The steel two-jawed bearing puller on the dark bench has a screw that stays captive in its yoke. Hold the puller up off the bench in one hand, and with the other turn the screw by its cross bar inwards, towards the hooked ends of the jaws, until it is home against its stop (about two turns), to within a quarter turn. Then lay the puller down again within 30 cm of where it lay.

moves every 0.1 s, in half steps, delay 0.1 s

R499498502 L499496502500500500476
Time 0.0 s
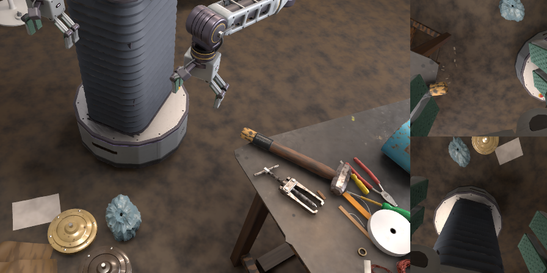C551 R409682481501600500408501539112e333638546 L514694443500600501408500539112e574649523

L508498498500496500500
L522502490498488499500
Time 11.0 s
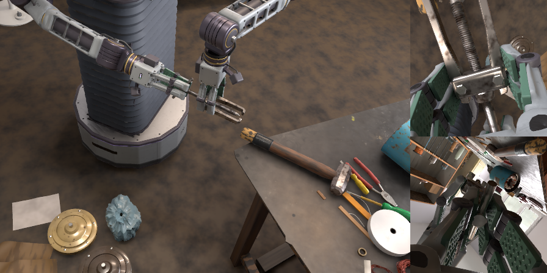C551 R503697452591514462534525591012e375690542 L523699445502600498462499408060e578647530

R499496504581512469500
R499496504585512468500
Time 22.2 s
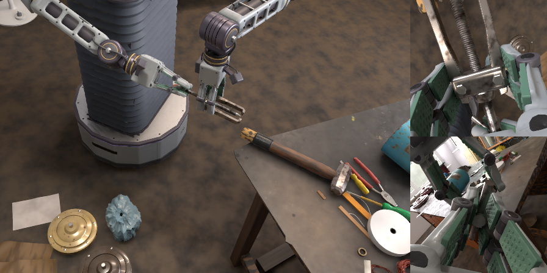C551 R504697452591514462468582453012e373662533 L523699445502600498462499407060e578647530

R497494503556508477500
R497494503545508482500
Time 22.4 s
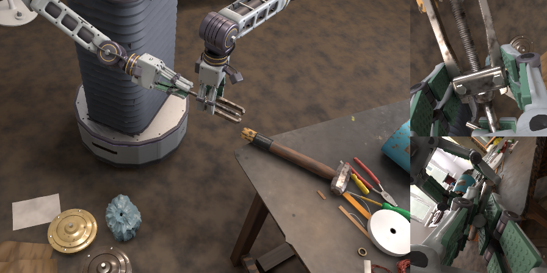C551 R504697452591514462476595478012e373660532 L523699445502600498462499407060e578647530

R495494503535506485500
R495494503526504489500
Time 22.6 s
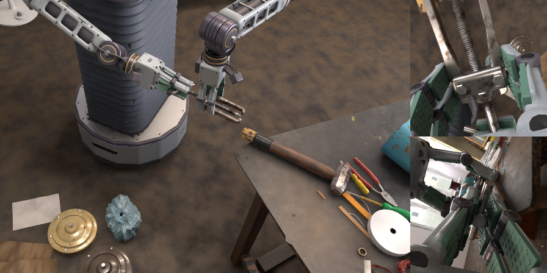C551 R504697452591515462483598496012e374659532 L523699445502600498462499407060e578647530

R497494503519502493500
R497494503515502494500
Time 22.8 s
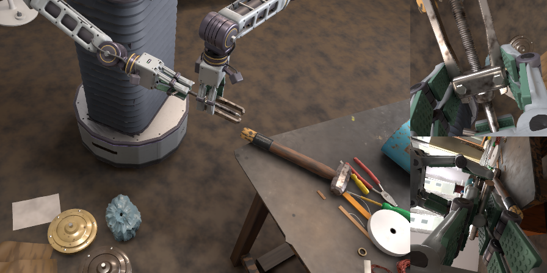C551 R504697452591515462487599507012e374658532 L523699445502600498462499407060e578647530

R495496503513502495500
R495496503513502493500
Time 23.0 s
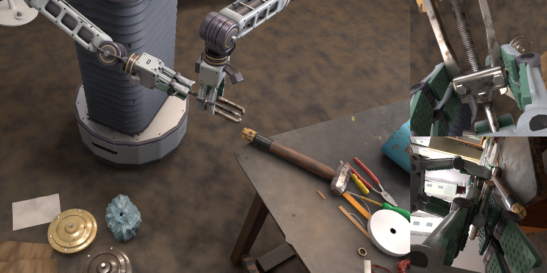C551 R504697452591515462489599513012e374657532 L523699445502600499462500407060e578647530

R499496504498500500500 L499492502498500500500
R499494504 L499492502498500500500
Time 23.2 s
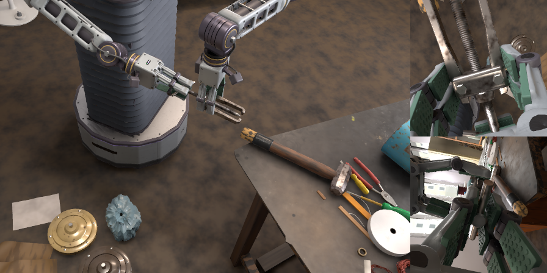C551 R504697452591515462491598517012e374657532 L523699445503600500462501408060e578647529

hold
hold
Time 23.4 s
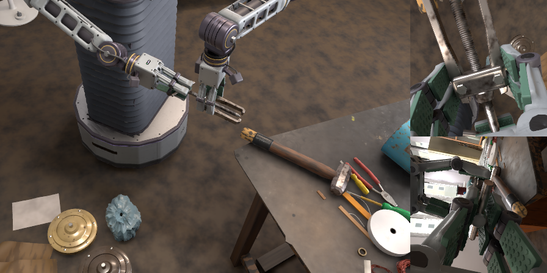C551 R504697452591515462490598515012e374657532 L523699445502600499462500407060e578647530

hold
R499496504498500500534
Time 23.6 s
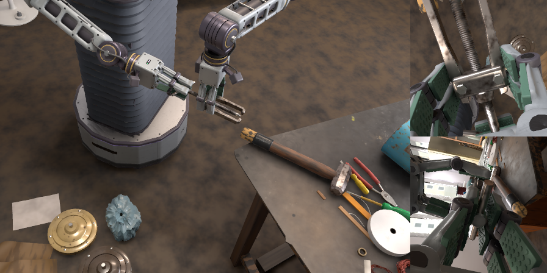C551 R504697452591515462490598515012e374657532 L523699445502600499462500408060e578647530

hold
L499494504
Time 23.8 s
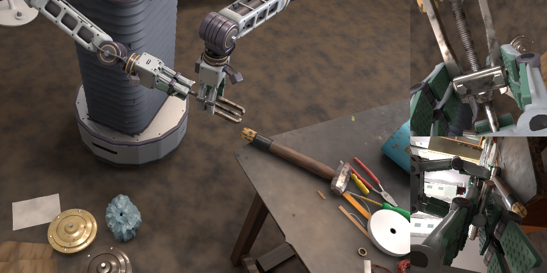C551 R504697452591515462489598514018e374657532 L523699445502600499462500408060e578647530

hold
hold
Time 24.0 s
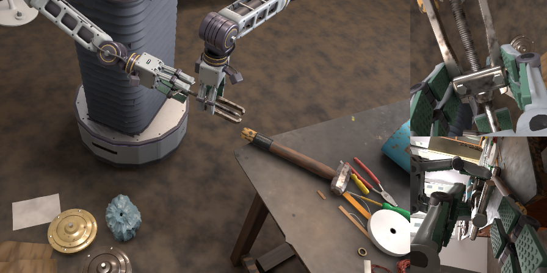C551 R504697452591515462489598514046e374657532 L523699445503600499462500408060e578647530

hold
R495496505
R482494511
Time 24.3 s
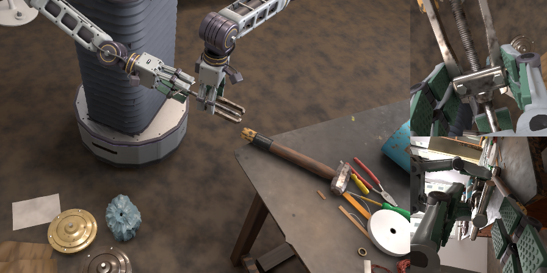C551 R504697452591515462489598514047e374657532 L523699445503600499462500408060e578647530

R465490517
R448488524
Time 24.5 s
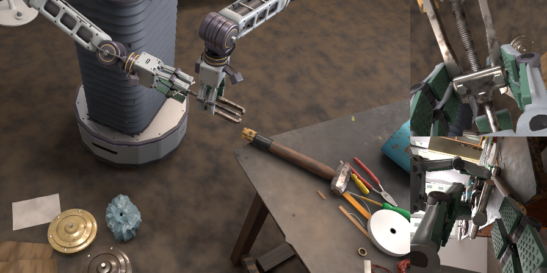C551 R503696453591515462489598514047e372657532 L523699445502600499462500408060e578647530

R441486527 L500492502
R447488526 L513496495500502498500
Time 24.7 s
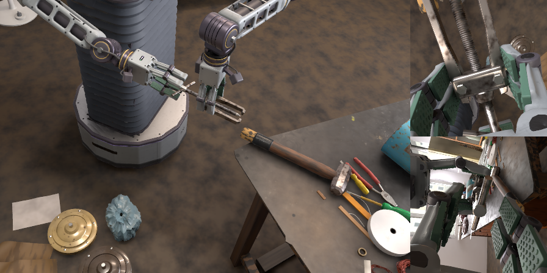C551 R497696455591515462489598514047e366658533 L523699445502600499462500408060e578647530

R458490521 L531502484500504498500
R471492516 L554510468498508499500
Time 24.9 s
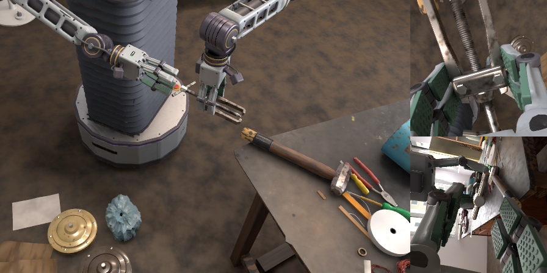C551 R491694457591515461489598514047e359658534 L524699444503600499461500408060e578647530

R478494512 L574516456495510497500
R485494508 L586518449495512495500
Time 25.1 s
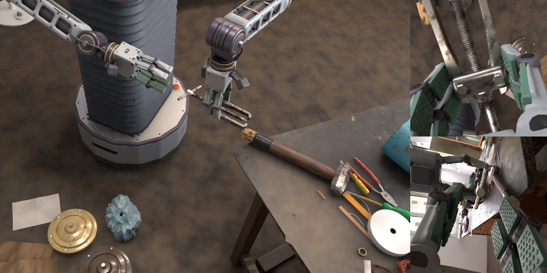C551 R488694459591515462489598514047e355657535 L530701441503600499459500409060e578647530

R491494506 L591520446496512493500
L593520445496512493500
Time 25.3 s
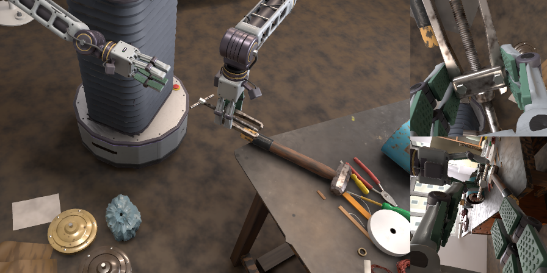C551 R486694460591515462489598514047e353657536 L539704435504600497455499411060e578647530

L593520443494514493500
L593520443494514493500
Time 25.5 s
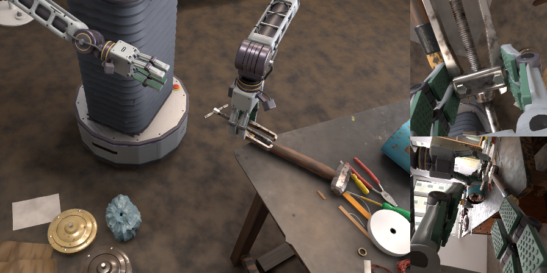C551 R486694460591515462489598514047e353657536 L549707428506600496451500413060e577649528

L593520445494514493500
L593520445494514493500
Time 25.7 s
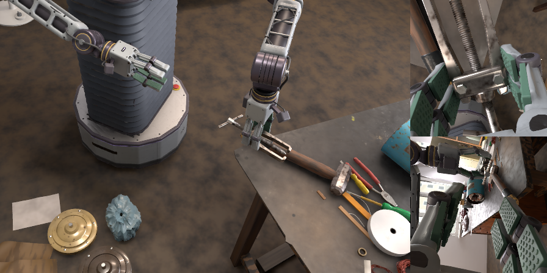C551 R486694460591515462489598514047e353656536 L560710422508600494446499416060e575650525

R497496505 L591520446494512493500
L580524451496510493500
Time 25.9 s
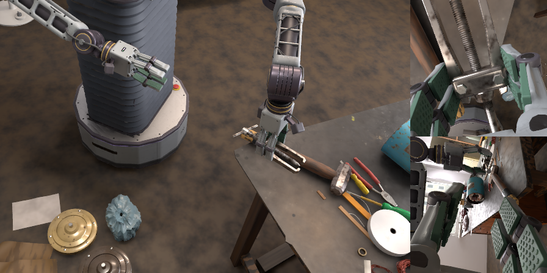C551 R486694460591515462489598514047e353656536 L570713415509599492441499419060e573653521

L571526455496510493500
L555546465497510495500e457524451
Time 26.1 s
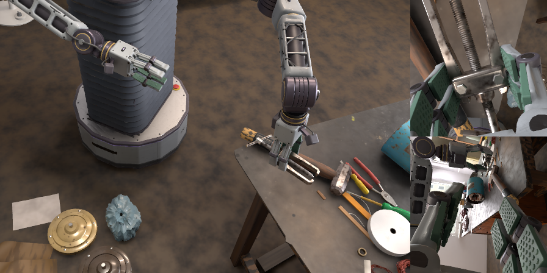C551 R486694460591515462489598514047e352656536 L579717410511599491438500421060e569656517

L538572478497506495500e460526457
L520582489
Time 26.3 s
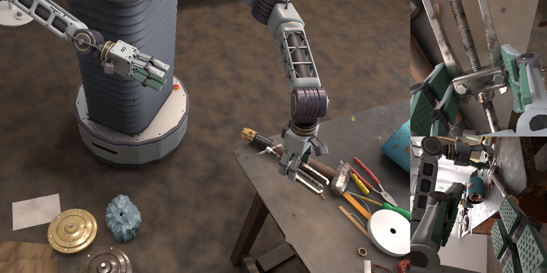C551 R486694460591515462489598514047e352657536 L586722405512599490435500424060e565658512

L504576499
L497554505
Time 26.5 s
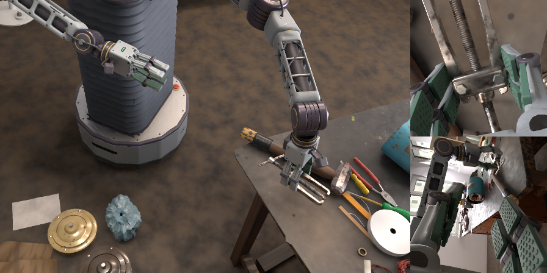C551 R486694460591515462489598514047e352657536 L589732403513599489435500424060e562661509

L495532505
L497518505
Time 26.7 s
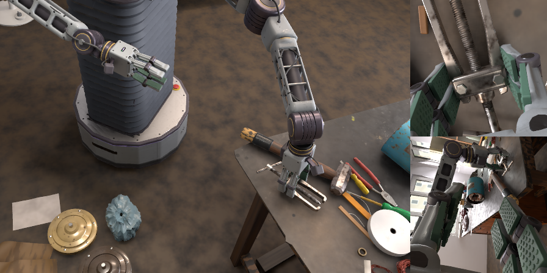C551 R486694460591515462489598514047e352657536 L589739403513598489435500424060e561664508

L497512503
L497504503
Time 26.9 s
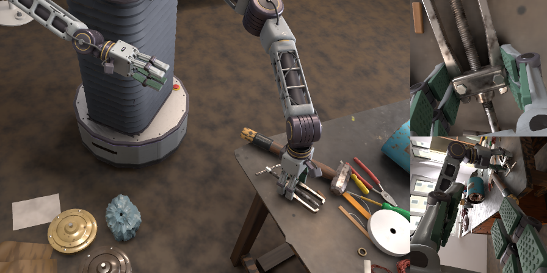C551 R486693460591515462489598514047e352657536 L589742403513598489435500424060e560665508

L497498505
R500498502
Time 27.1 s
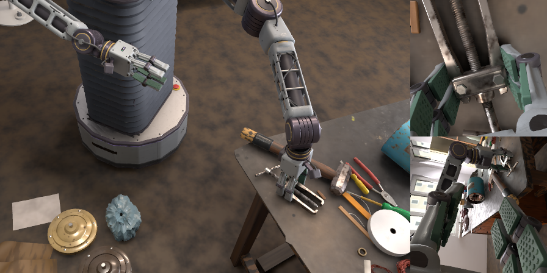C551 R486693460591515462489598514047e352657536 L589743403513598488434500424060e560665507

hold
L499498504
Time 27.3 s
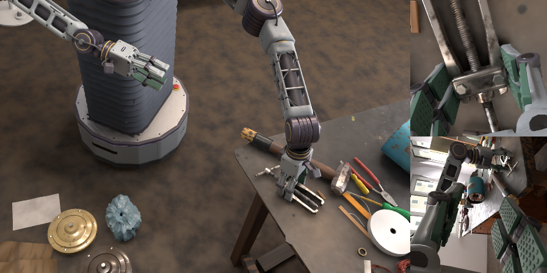C551 R486694460591515462489598514047e353657536 L589743403513598488435500424060e560665508

hold
hold
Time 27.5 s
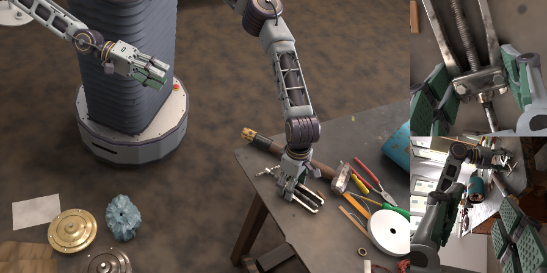C551 R486694460591515462489598514047e353657536 L589743403513598488435500424060e560665508

R499498502
hold
R499498502
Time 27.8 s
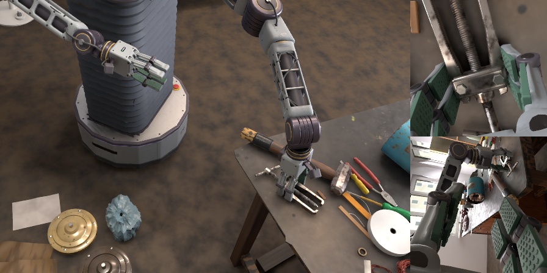C551 R486694460591515462489598514047e353657536 L589743403513598488434500424060e560666507

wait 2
L499492504500500500500
hold
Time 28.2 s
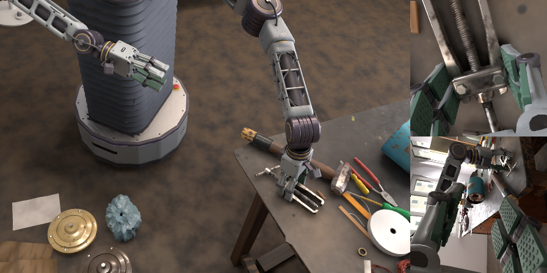C551 R486694460591515462489598514047e353657536 L589743403513598488434500424060e560666508

hold
hold
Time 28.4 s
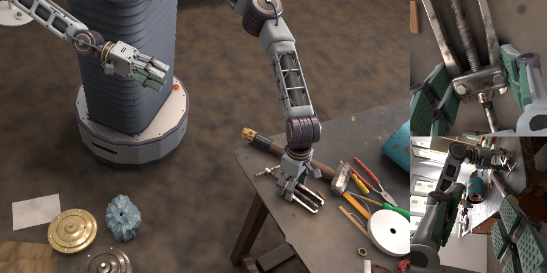C551 R486694459591515462489598514047e353657536 L589743403513598488434499425060e560665508

L497492505
hold
hold
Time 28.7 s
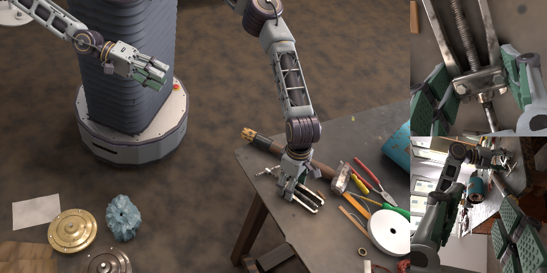C551 R486694459591515462489598514047e353657536 L589743403513598488434500424060e560665508

hold
L497494505500500500520
hold
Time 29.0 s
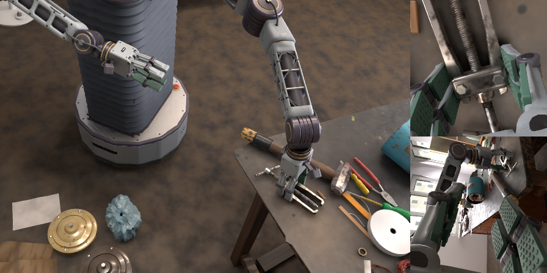C551 R486694459591515462489598514047e353657536 L589743403513598488435500424060e560665508

hold
L499496504
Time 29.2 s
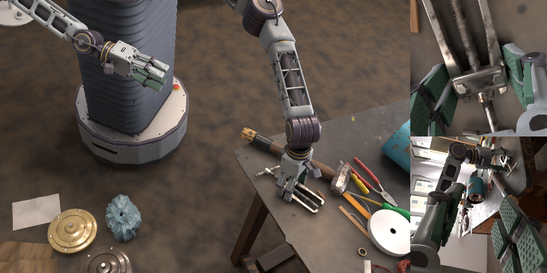C551 R486694460591515462489598514047e353657536 L589743403513598488435499424075e560665508

hold
L499488504
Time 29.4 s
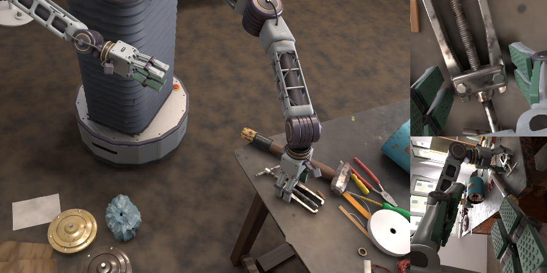C551 R486694460591515462489598514047e353657536 L589743404513598488435500424080e560665508

L497478505
L496456507
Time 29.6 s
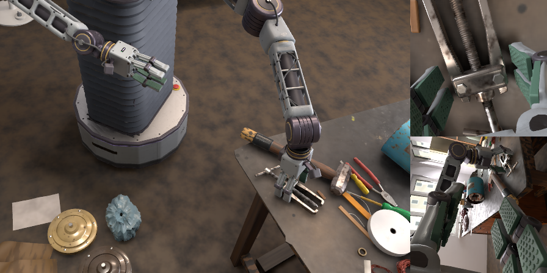C551 R486694459591515462489598514047e353657536 L589743403513598488434500424080e560665508

L492434508
L488414518
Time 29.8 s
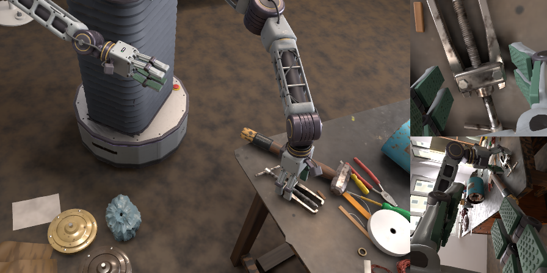C551 R486694460591515462489598514047e353657536 L588739404513598488435500424080e562664509

L482406525
L481410532502500500500
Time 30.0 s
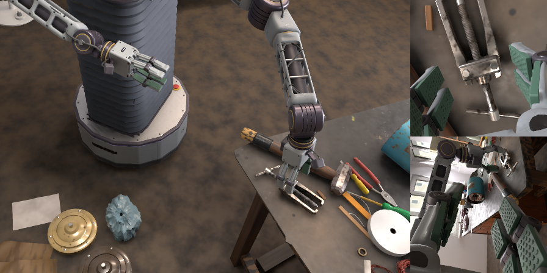C551 R486694460591515462489598514047e353657536 L587731405513598488435500424080e565660512

L481420532
L486438524
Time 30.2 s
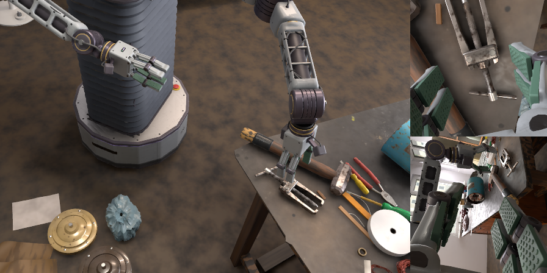C551 R486694460591515462489598514047e353657536 L585721408514598488435500424080e569657516

L490456517
L492476510
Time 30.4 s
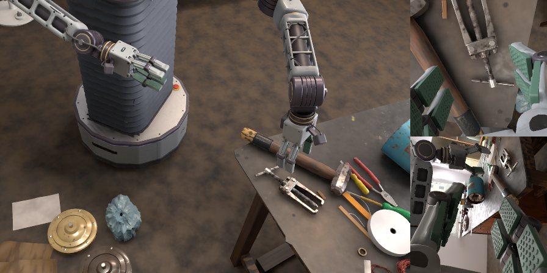C551 R486694460591515462489598514047e353657536 L584714411514598489435500424080e571654519

hold
hold
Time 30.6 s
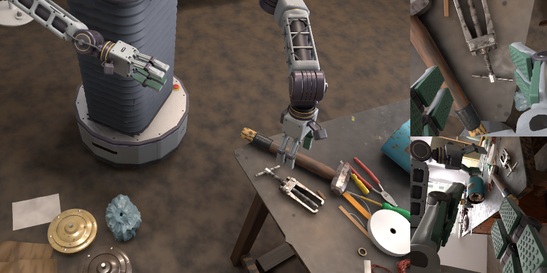C551 R486694460591515462489598514047e353657536 L583712412514598489435500424080e572653520

hold
hold
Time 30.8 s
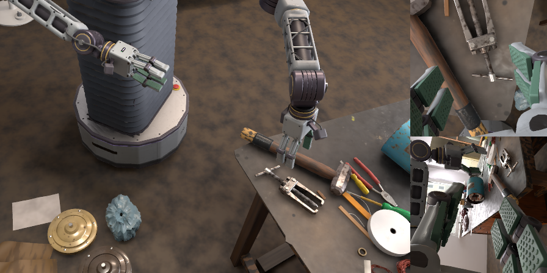C551 R486694460591515462489598514047e353657536 L583712412513599489435500424080e572654520

L499494504
hold
hold
